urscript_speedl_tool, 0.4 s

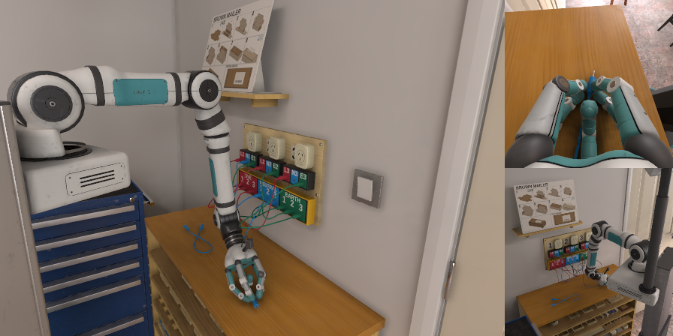R 13 579 767, 35 65 -68, -76 62 20, 20, tips 0 -18 147, 17 -5 147, 11 11 146, 12 -17 93, -14 -6 146. Camera 593, 0 26 97, 100 -2 0

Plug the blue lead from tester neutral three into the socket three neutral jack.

speedl(in_tool([-0.001, 0.001, 0.002, 0.00, 0.00, 0.00]), a=5)
rq_move(218)
set_thumb([0.000, 0.000, 0.000])
set_index([0.000, 0.000, 0.000])
set_middle([-0.006, 0.014, 0.007])
set_ring([0.000, 0.000, 0.000])
set_little([-0.010, 0.009, 0.009])
